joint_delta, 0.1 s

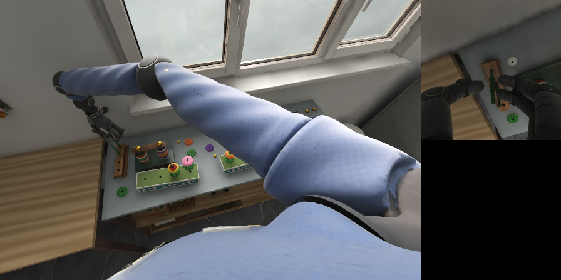R joints 80 -22 -107 39 -74 4 -92, 802 354 876, -1 1 -100, -43 -90 0, 24, tips 0 -24 159, 15 23 160, -15 22 160. Torso joints 847. Base. Head -15 55. Camera 128 -18 1652, 55 -15 -82, -26 -97 0

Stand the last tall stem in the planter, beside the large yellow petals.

R492498495494508497497499t500500500i500500500m500500500 E501500
